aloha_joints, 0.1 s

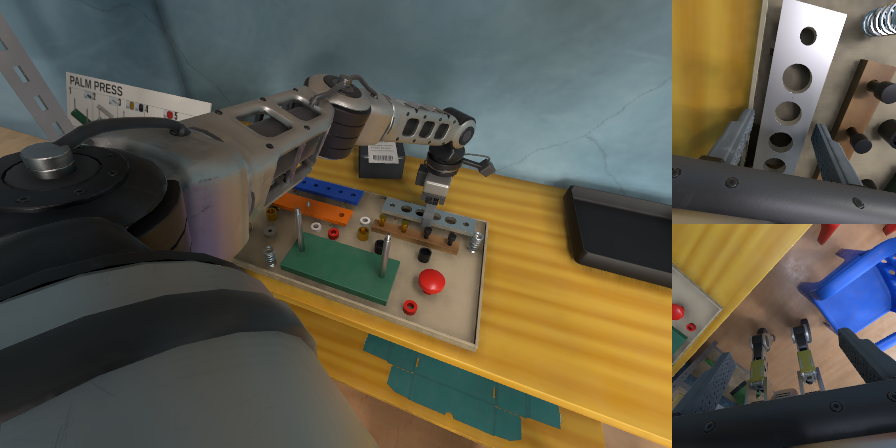R joints 115 31 -92 103 -67 96 -107, 393 -91 332, 0 0 -100, 0 -100 0, 110. L joints 79 33 -104 39 100 -70 -54, 577 356 33, 0 -1 -100, -86 -50 0, 62. Torso joints 418. Base. Head 53 45. Camera 89 65 514, 43 57 -70, 80 -60 0
[1.378, 0.570, -1.822, 0.686, 1.752, -1.222, -0.941, 0.56, 2.001, 0.542, -1.598, 1.796, -1.167, 1.677, -1.870, 1.00, 0.418, 0.000, 0.000, 0.000, 0.927, 0.778]

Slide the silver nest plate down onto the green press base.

[1.377, 0.560, -1.823, 0.671, 1.752, -1.230, -0.946, 0.34, 2.001, 0.542, -1.598, 1.796, -1.167, 1.677, -1.871, 1.00, 0.418, 0.000, 0.000, 0.000, 0.927, 0.778]
